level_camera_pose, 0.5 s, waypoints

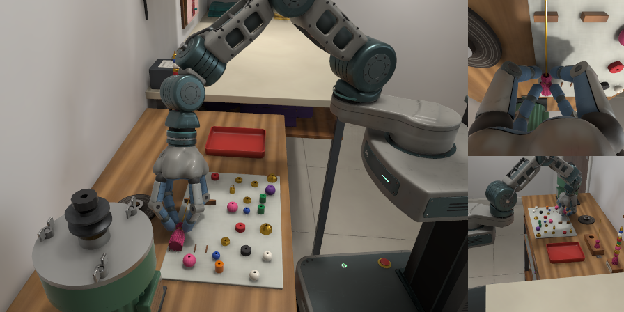R -104 520 577, -3 93 -38, 65 -27 -71, 29, tips 0 -24 158, 24 0 158, 0 24 157, -24 0 157. Base. Camera 555, 1 53 85, 100 -1 0
R474630394497593462565473429029t500500500i500500500m500500500r500500500 B500500500

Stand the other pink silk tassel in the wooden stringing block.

R474632395497593463565473429019t500505500i495500500m500495500r505500500
